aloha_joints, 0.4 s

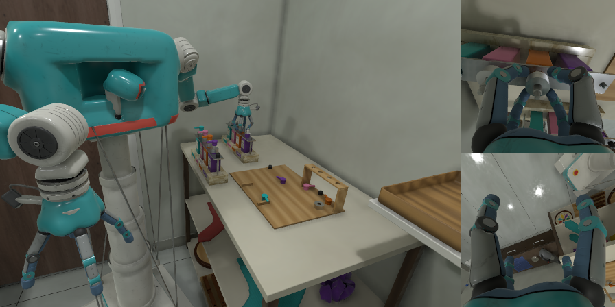R joints 68 46 -69 92 -100 86 148, 485 -202 215, 0 0 -100, 0 100 0, 126, tips 0 -73 123, 72 0 123, 0 72 123, -72 0 123. L joints -40 25 66 105 48 -106 157, -40 661 140, -1 0 -100, 85 53 0, 40, tips 0 27 123, 27 0 123, 0 -27 123, -27 0 123. Torso joints 581. Base. Camera 867 -232 542, -68 62 -40, 66 75 4
[-0.700, 0.428, 1.147, 1.839, 0.844, -1.853, 2.733, 0.32, 0.000, 0.027, 0.123, 0.027, 0.000, 0.123, 0.000, -0.027, 0.123, -0.027, 0.000, 0.123, 1.186, 0.806, -1.197, 1.602, -1.746, 1.496, 2.582, 1.00, 0.000, -0.073, 0.123, 0.072, 0.000, 0.123, 0.000, 0.072, 0.123, -0.072, 0.000, 0.123, 0.581, 0.000, 0.000, 0.000]

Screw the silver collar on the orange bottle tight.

[-0.707, 0.427, 1.142, 1.839, 0.848, -1.845, 2.709, 0.24, 0.000, 0.020, 0.124, 0.023, 0.000, 0.124, 0.000, -0.023, 0.123, -0.019, 0.000, 0.123, 1.186, 0.806, -1.197, 1.602, -1.746, 1.497, 2.582, 1.00, 0.000, -0.073, 0.123, 0.072, 0.000, 0.123, 0.000, 0.072, 0.123, -0.072, 0.000, 0.123, 0.581, 0.000, 0.000, 0.000]
